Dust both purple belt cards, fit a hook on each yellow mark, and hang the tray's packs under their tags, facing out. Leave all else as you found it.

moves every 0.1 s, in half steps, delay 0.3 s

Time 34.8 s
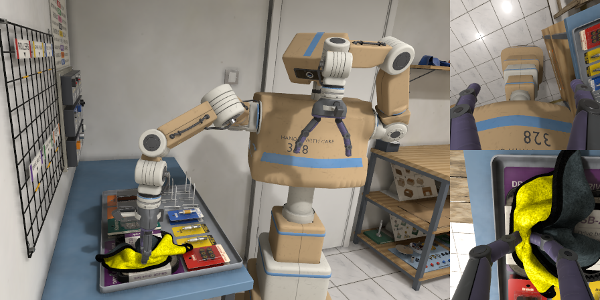C516 R457633427494599492466505594004t500490645i500511646e503532454 L576561460500600500400500500126t500575646i500426647e627492491

R487498497
R470498492
R448498480
R439498472
R460496467
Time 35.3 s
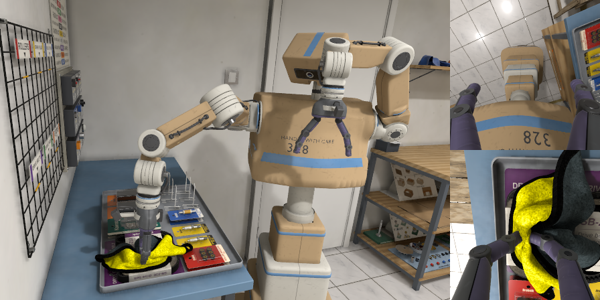C516 R455632426494599492466505594004t500490645i500511646e499533454 L576561460500600500400500500126t500575646i500426647e627492491

R497494468
R540496485
R573498506497498500500
R586500523
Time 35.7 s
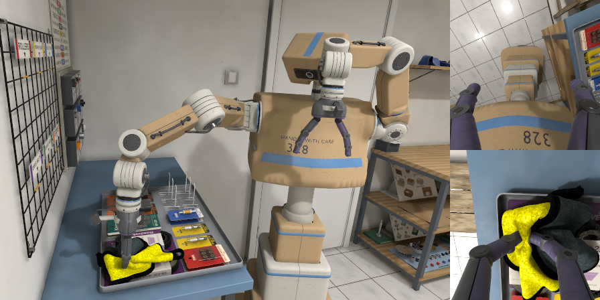C516 R445632419494600492466505594004t500490645i500511646e490537457 L575561460500600500400500500126t500575646i500426647e627492491

R590502534
R585504540
R579504546
R559506557
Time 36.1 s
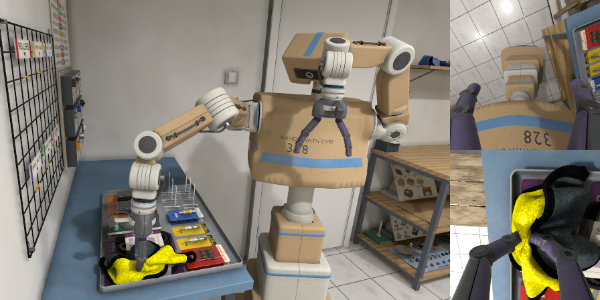C516 R458632420494599491466506594004t500490645i500511646e502534454 L576561460500600500400500500126t500575646i500426647e627492491

R531506570i500465478
R496506577
R466506571
R438504549
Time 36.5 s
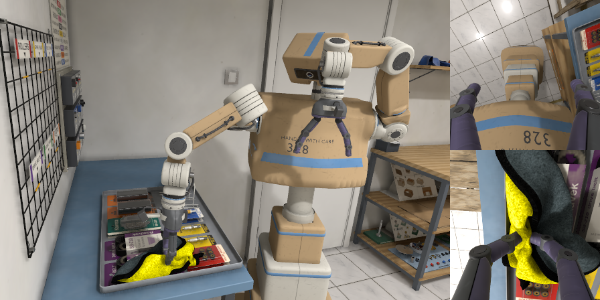C516 R474633431493599490466507594004t500490645i500511646e521531453 L576561460500600500400500500126t500575646i500426647e627492491

R422504519
R412502494
R409498478
R410494469
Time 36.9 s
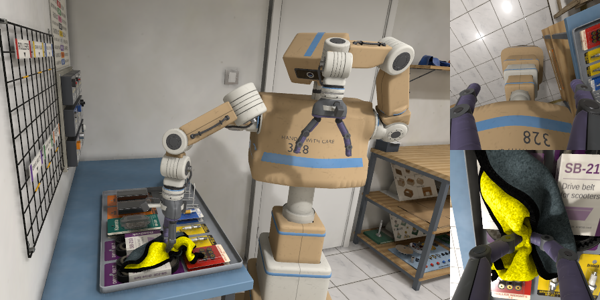C516 R468633442494599491466507594004t500490645i500511646e515531453 L576561460500600500400500500126t500575646i500426647e627492491

R419492468
R440492463
R468494461
R513496474499500501500
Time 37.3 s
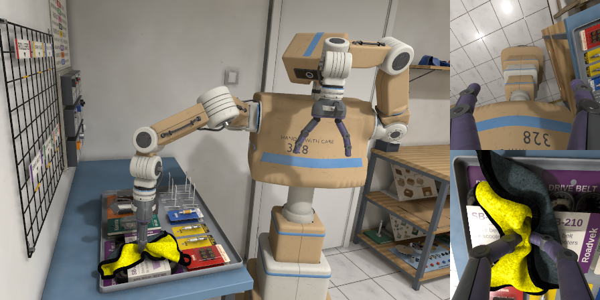C516 R446633437495600492466506594004t500490645i500511646e494535456 L576561460500600500400500500126t500575646i500426647e627492491

R553498494
R580500512
R590502529500500500500
R591504536
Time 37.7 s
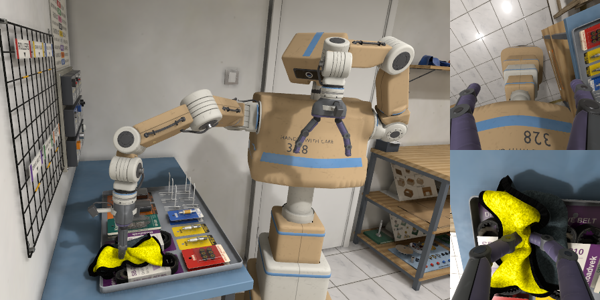C516 R443633431494600492466506594004t500490645i500511646e494536455 L576561460500600500400500500126t500575646i500426647e627492491

R591506536
R585506522
R571506504
R533506481
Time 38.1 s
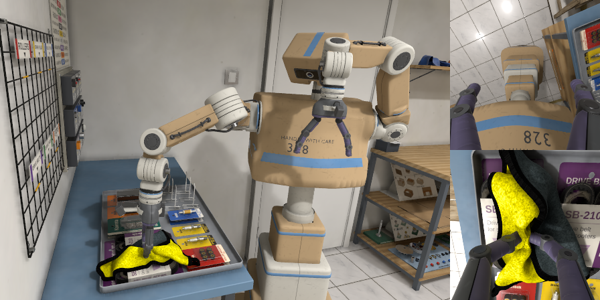C516 R461633436493599491466506594004t500490645i500511646e512533453 L576561460500600500400500500126t500575646i500426647e627492491

R492504464
R454500462
R432498469
R436498478
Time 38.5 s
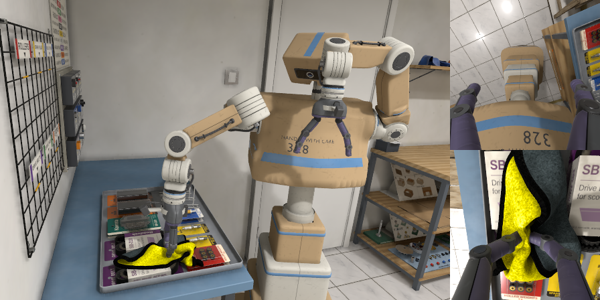C516 R471633435493599492466506594004t500490645i500511646e519533453 L576561460500600500400500500126t500575646i500426647e627492491

R454496489
R479496497
R494498500
hold
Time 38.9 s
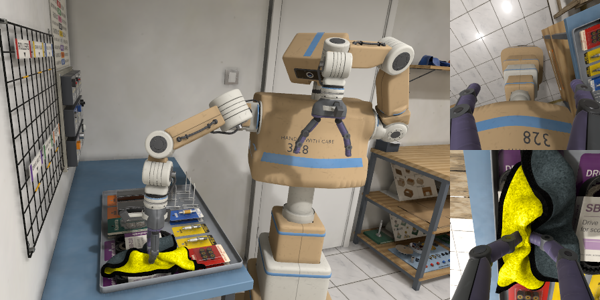C516 R458633427495600493466505594004t500490645i500511646e505535453 L576561460500600500400500500126t500575646i500426647e627492491

hold
R502490504
R500476506
R500456506499500501500
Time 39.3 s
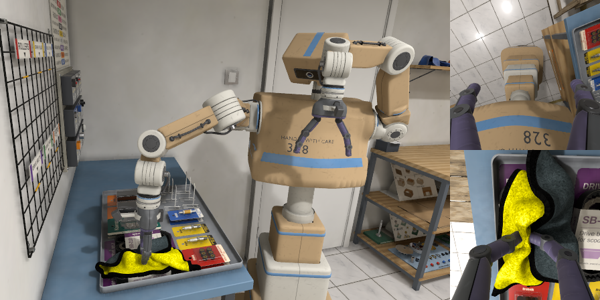C516 R457633427494600492466505594004t500490645i500511646e504536453 L576561460500600500400500500126t500575646i500426647e627492491

R501436508
R497418519497500503500
R493404526493500505500
R488396535492500506500e514432526
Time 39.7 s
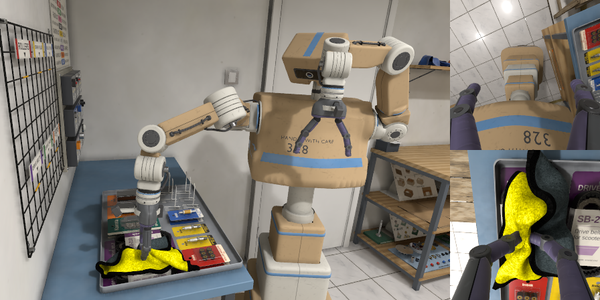C516 R456627427494599492466506594004t500490645i500511646e506530454 L576561460500600500400500500126t500575646i500426647e627492491

R484394542491502508500
R477396550491502508500
R475402555492502509500
R471416565494500510500
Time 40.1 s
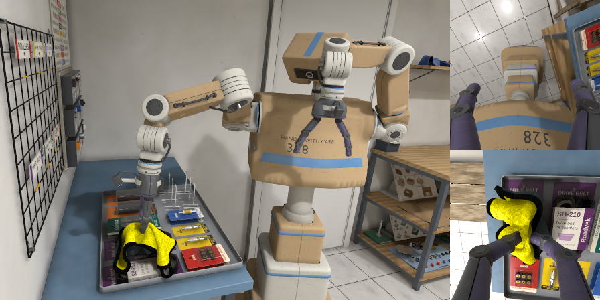C516 R454606433490598486466510594004t500490645i500511646e511516459 L576561460500600500400500500126t500575646i500426647e627492491

R465428576495500512500
R460444587498500514500
R455456596501500514500
R451466601504496514500e473476524
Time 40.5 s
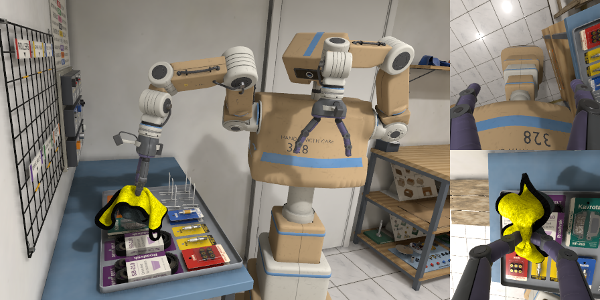C516 R447587445482596480466514593004t500490645i500511646e513505466 L576561460500600500400500500126t500575646i500426647e627492491

R451476601508492515500
R452486602511486515500
R451492604514484515500
R455498593515484513500
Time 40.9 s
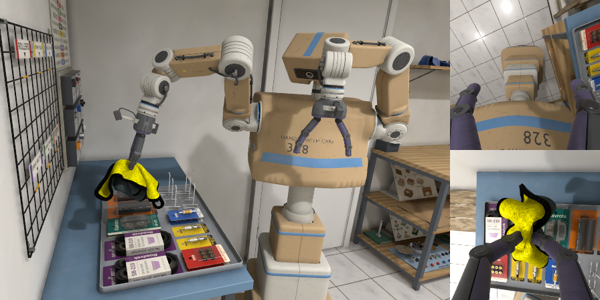C516 R437579465473594479463510592004t500490645i500511646e508500471 L576561460500600500400500500126t500575646i500426647e627492491

R462498579513486512500
R475496555510490509500
R485496538507492507500
R494496519
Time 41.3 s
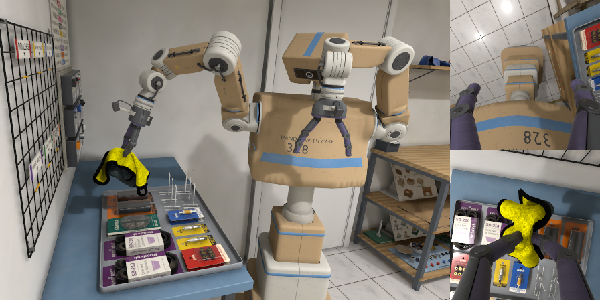C516 R427578485466593484453497588004t500490645i500511646e498499475 L576561460500600500400500500126t500575646i500426647e627492491

hold
hold
hold
hold
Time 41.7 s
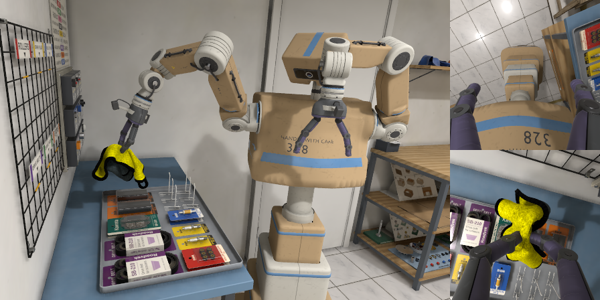C516 R423578492463592486449492586004t500490645i500511646e495499476 L576561460500600500400500500126t500575646i500426647e627492491

hold
hold
hold
hold
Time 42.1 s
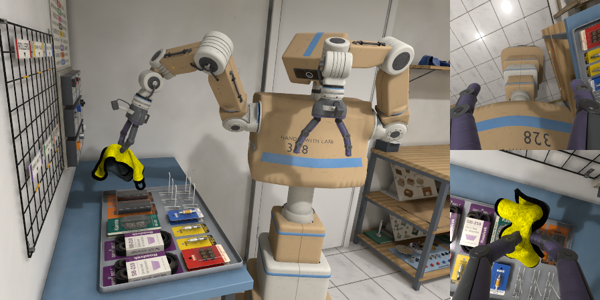C516 R423578492463592487449492586004t500490645i500511646e495499476 L576561460500600500400500500126t500575646i500426647e627492491

hold
hold
hold
hold
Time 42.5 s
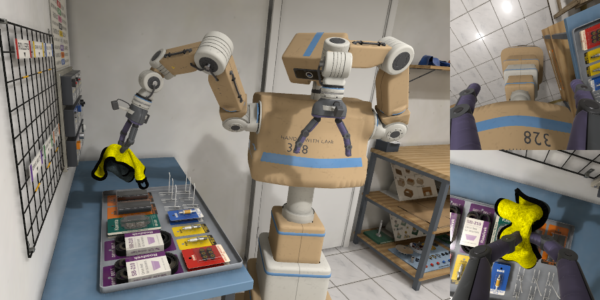C516 R423578492463592487449492586004t500490645i500511646e495500476 L576561460500600500400500500126t500575646i500426647e627492491

hold
hold
hold
hold
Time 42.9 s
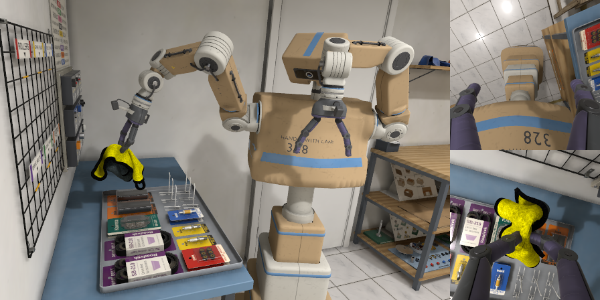C516 R423578492463592487449492586004t500490645i500511646e495500476 L576561460500600500400500500126t500575646i500426647e627492491

hold
hold
hold
hold
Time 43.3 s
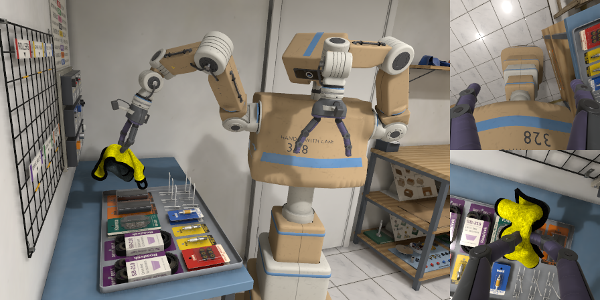C516 R423578492463592487449492586004t500490645i500511646e495499476 L576561460500600500400500500126t500575646i500426647e627492491

hold
hold
hold
hold
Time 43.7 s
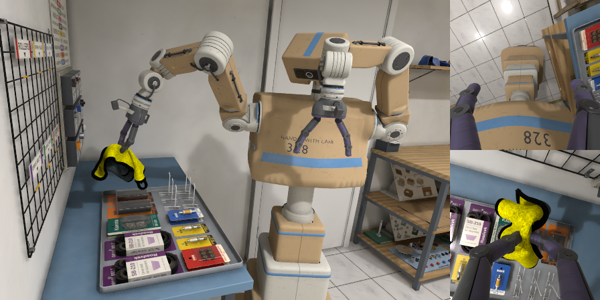C516 R423578492463592487449492586004t500490645i500511646e495499476 L576561460500600500400500500126t500575646i500426647e627492491

hold
hold
hold
hold
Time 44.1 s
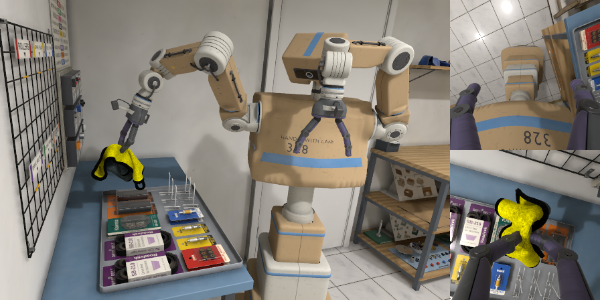C516 R423578492463592487449492586004t500490645i500511646e495499476 L576561460500600500400500500126t500575646i500426647e627492491

hold
hold
hold
hold
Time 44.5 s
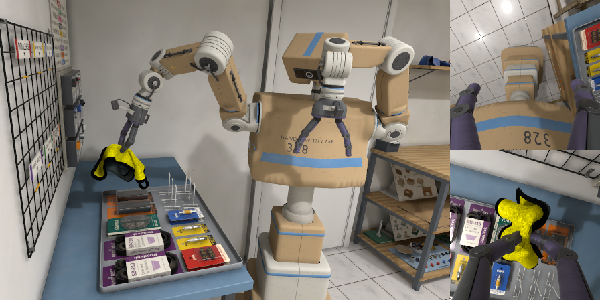C516 R423578492463592487449492586004t500490645i500511646e495499476 L576561460500600500400500500126t500575646i500426647e627492491

hold
hold
hold
hold
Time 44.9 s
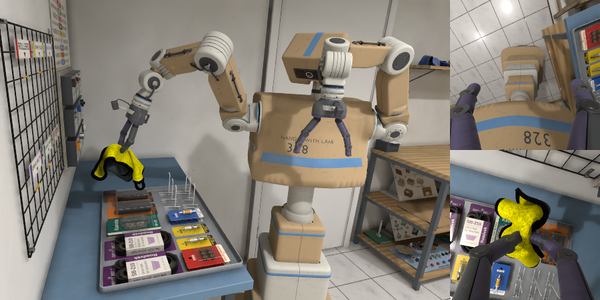C516 R423578492463592487449492586004t500490645i500511646e495499476 L576561460500600500400500500126t500575646i500426647e627492491

hold
hold
hold
hold
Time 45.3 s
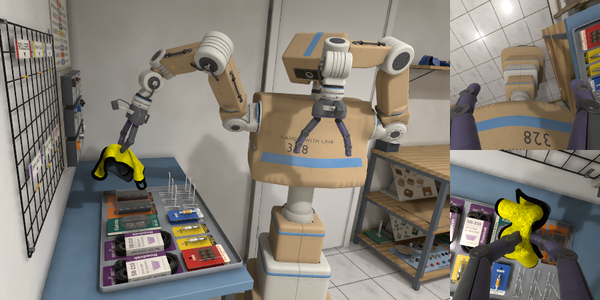C516 R423578492463592487449492586004t500490645i500511646e495499476 L576561460500600500400500500126t500575646i500426647e627492491

hold
hold
hold
hold
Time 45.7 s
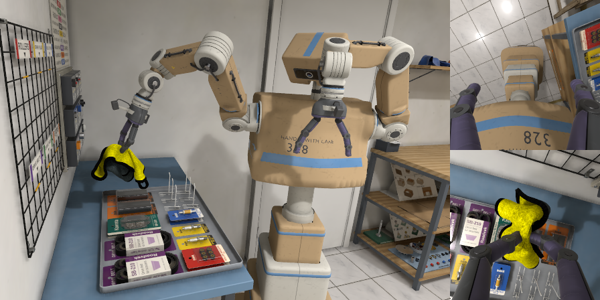C516 R423578492463592487449492586004t500490645i500511646e495499476 L576561460500600500400500500126t500575646i500426647e627492491

hold
hold
hold
hold
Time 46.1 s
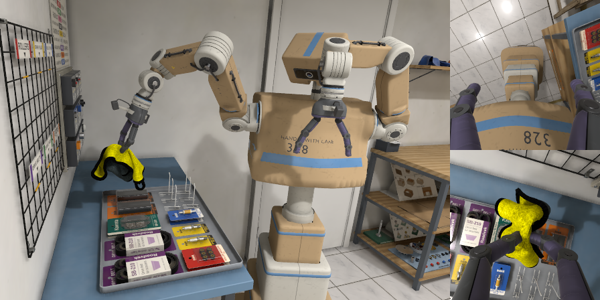C516 R423578492463592487449492586004t500490645i500511646e495499476 L576561460500600500400500500126t500575646i500426647e627492491

hold
hold
hold
hold
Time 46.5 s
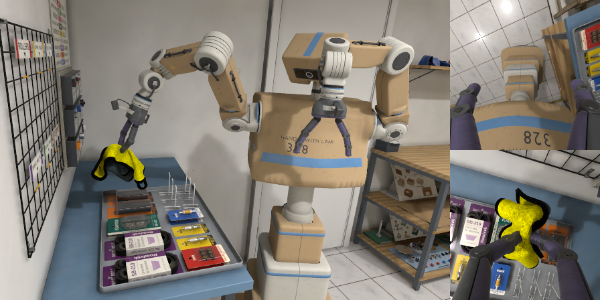C516 R423578492463592487449492586004t500490645i500511646e495499476 L576561460500600500400500500126t500575646i500426647e627492491

hold
hold
hold
hold
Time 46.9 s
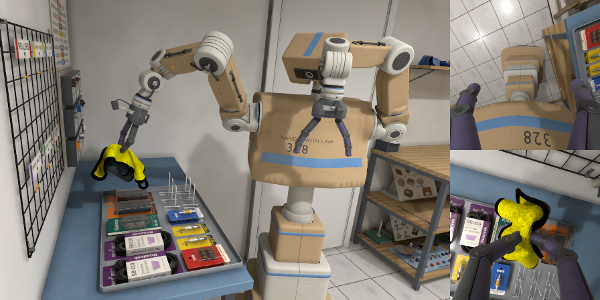C516 R423578492463592487449492586004t500490645i500511646e495499476 L576561460500600500400500500126t500575646i500426647e627492491

hold
hold
hold
hold
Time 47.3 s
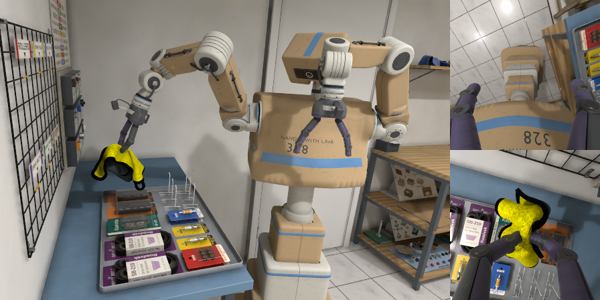C516 R423578492463592487449492586004t500490645i500511646e495499476 L576561460500600500400500500126t500575646i500426647e627492491

hold
hold
hold
hold
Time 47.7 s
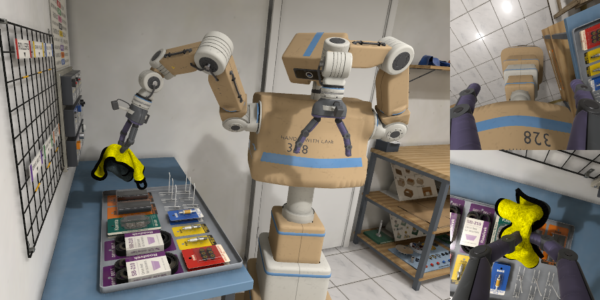C516 R423578492463592487449492586004t500490645i500511646e495499476 L576561460500600500400500500126t500575646i500426647e627492491

R509498492500504497500
R516500479498508493500
R525506460496514486500e512502492
R532514446496518480500
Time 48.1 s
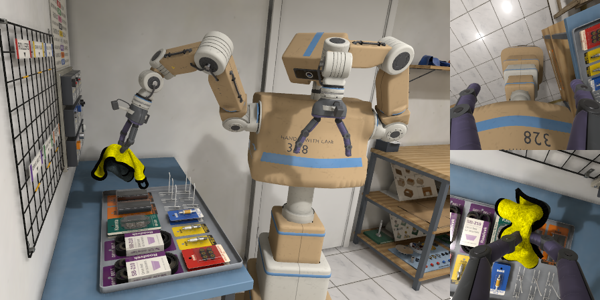C516 R423578492463592487449492586004t500490645i500511646e495500476 L576561460500600500400500500126t500575646i500426647e627492491

R540526434496520478500
R544540427496516478500
R544556427497510482500
R544568429500506484500
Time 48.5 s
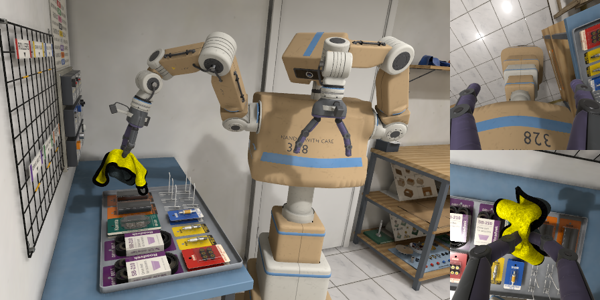C516 R428580483471595488457498590004t500490645i500511646e498500473 L576561460500600500400500500126t500575646i500426647e627492491

R539572438501502487500
R534576447501500490500
R527582457501500493500e491548471
R521584468500500494500e487548475
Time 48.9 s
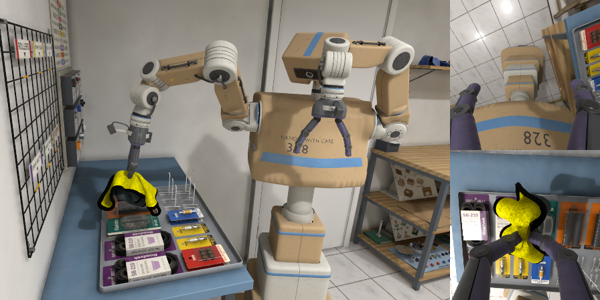C516 R437592468484598490466504594004t500490645i500511646e500507467 L576561460500600500400500500126t500575646i500426647e627492491

R517582478501500496500
R513582482501500496500
R511572488
R507562493500500500500
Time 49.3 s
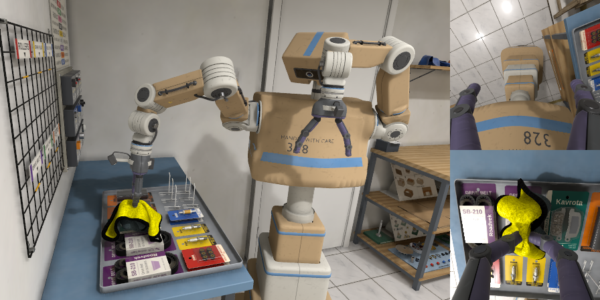C516 R443613457490599492466505594004t500490645i500511646e498520459 L576561460500600500400500500126t500575646i500426647e627492491

R507546495500500500500
R504530498
R501518501
R503510503
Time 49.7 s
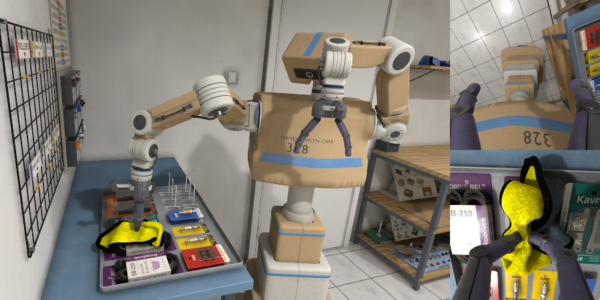C516 R445627454492599493466504594004t500490645i500511646e496528457 L576561460500600500400500500126t500575646i500426647e627492491

hold
hold
hold
R496500502
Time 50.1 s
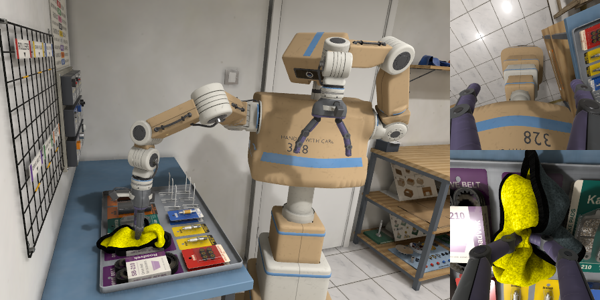C516 R445632454492599493466504594004t500490645i500511646e496532456 L576561460500600500400500500126t500575646i500426647e627492491

R489498498
R474498493
R461498490
R452496487
R454494486
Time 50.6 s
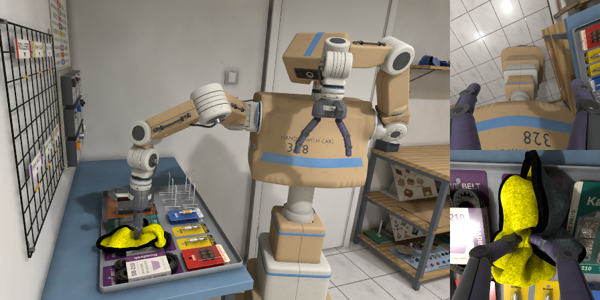C516 R444632453492599493466504594004t500490645i500511646e495532456 L576561460500600500400500500126t500575646i500426647e627492491

R466496481
R487496475
R503496473
R517496475
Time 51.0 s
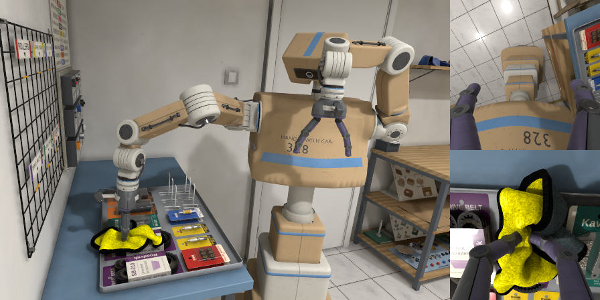C516 R435632450493600493466504594004t500490645i500511646e487534459 L576561460500600500400500500126t500575646i500426647e627492491

R528496487
R540498503
R548500516
R551500521
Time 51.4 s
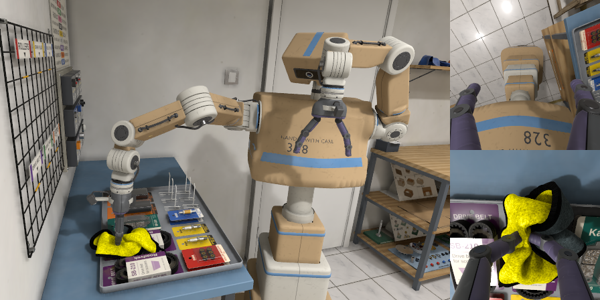C516 R435632444492599493466504594004t500490645i500511646e488534458 L576561460500600500400500500126t500575646i500426647e627492491

R545500519
R535502515
R522502509
R512500505
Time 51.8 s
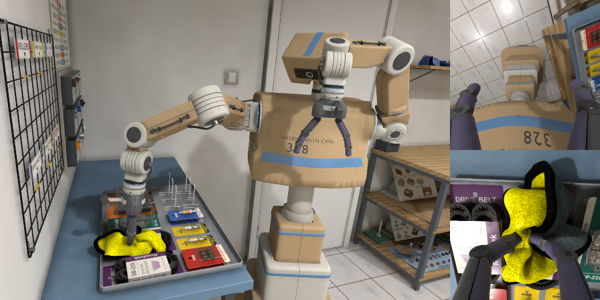C516 R444632447492599493466504594004t500490645i500511646e497533455 L576561460500600500400500500126t500575646i500426647e627492491

hold
R503500503
hold
R503496503
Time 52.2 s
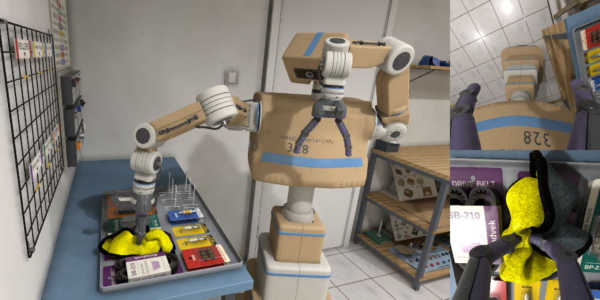C516 R448632448492599493466504594004t500490645i500511646e499533454 L576561460500600500400500500126t500575646i500426647e627492491

R501490501
R503482497
R505474488499500499500
R508472475
R512476462500500497500
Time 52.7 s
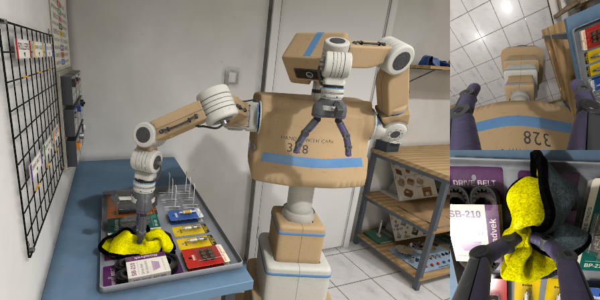C516 R448631447492599493466504594004t500490645i500511646e500532455 L576561460500600500400500500126t500575646i500426647e627492491

R514490457498500496500
R515504459
R511516470497502497500
R506518484
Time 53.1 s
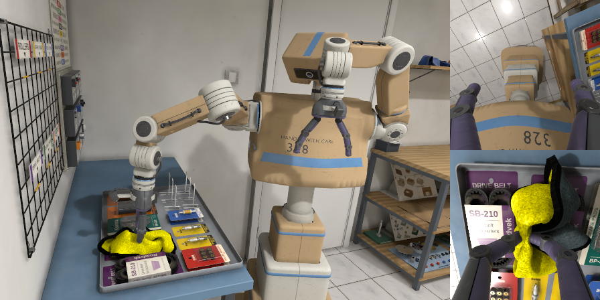C516 R450627440494600492466505594004t500490645i500511646e501530455 L576561460500600500400500500126t500575646i500426647e627492491

R504518496
R503512500
hold
hold
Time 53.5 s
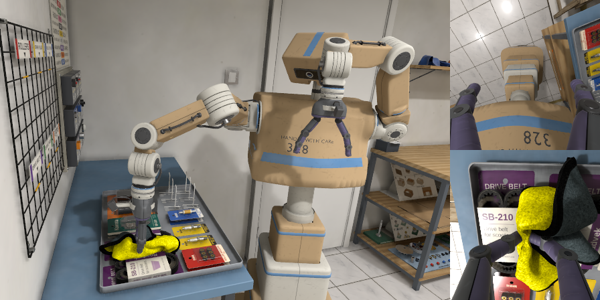C516 R451631435495600492467506594004t500490645i500511646e500533454 L576561460500600500400500500126t500575646i500426647e627492491

R502500504
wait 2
R497500500
R486500495
R471500490
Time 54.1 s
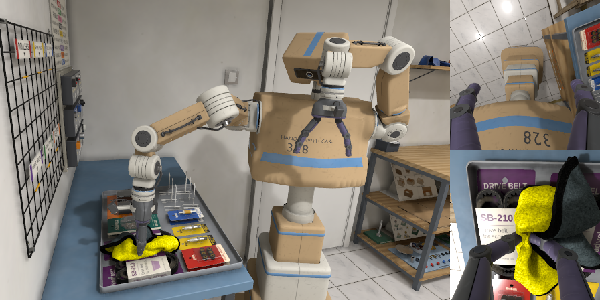C516 R452632435495600491467507594004t500490645i500511646e500533454 L576561460500600500400500500126t500575646i500426647e627492491

R457498486
R452498482
R456498477
R470496471
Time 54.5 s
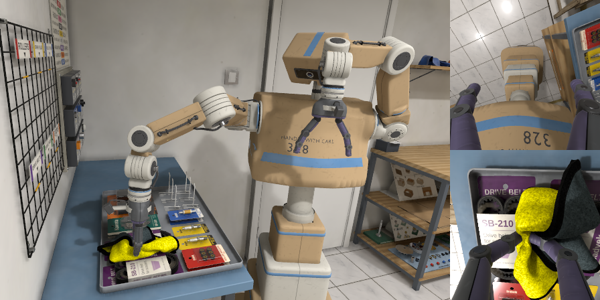C516 R448632434495600492467506594004t500490645i500511646e496534455 L576561460500600500400500500126t500575646i500426647e627492491

R493496462
R513496452
R522496448
R527496452
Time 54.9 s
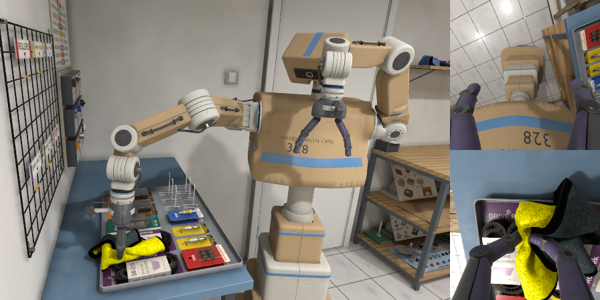C516 R439632428496600492467506594004t500490645i500511646e486538458 L576561460500600500400500500126t500575646i500426647e627492491

R533496463
R547498483
R565498505
R578498521
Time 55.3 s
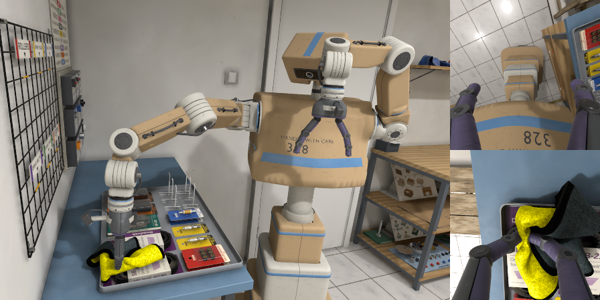C516 R443632418495600492467506594004t500490645i500511646e485540458 L576561460500600500400500500126t500575646i500426647e627492491

R581500529
R581502532
R578504532
R573504533
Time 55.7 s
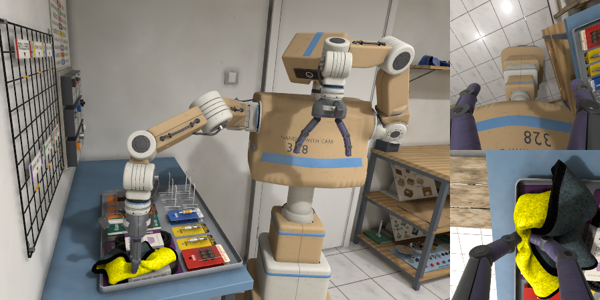C516 R455632417495599491466507594004t500490645i500511646e498537454 L576561460500600500400500500126t500575646i500426647e627492491

R560504537
R541504541
R524504545
R503504542
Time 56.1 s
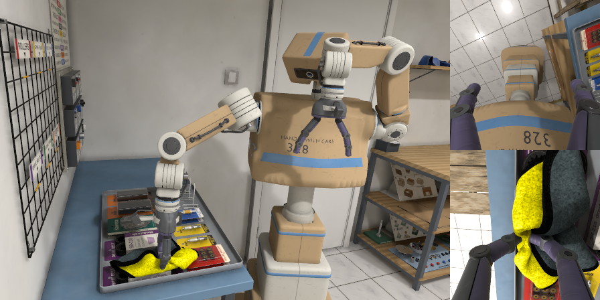C516 R472632424495599490467507594004t500490645i500511645e519533453 L576561460500600500400500500126t500575646i500426647e627492491

R482504535
R461504519
R446502498
R444502485
